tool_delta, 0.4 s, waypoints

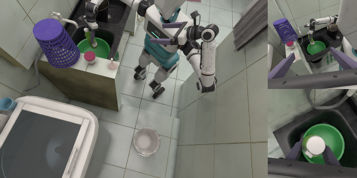R -291 984 821, -21 95 -23, -62 6 78, 57. L 179 623 582, -73 52 43, 54 7 84, 128. Camera 2021, 6 93 37, 100 -7 0

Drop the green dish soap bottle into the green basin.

R438556619494507505494 L500500500
